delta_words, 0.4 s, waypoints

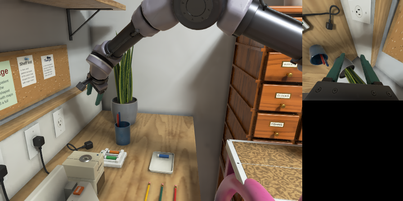R -244 282 873, -33 74 59, -66 -63 42, 50. Camera 508, 0 32 95, 100 -1 0

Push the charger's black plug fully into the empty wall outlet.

R right 8 down 34 near 23 tipnear 23 cw 36 tipleft 17
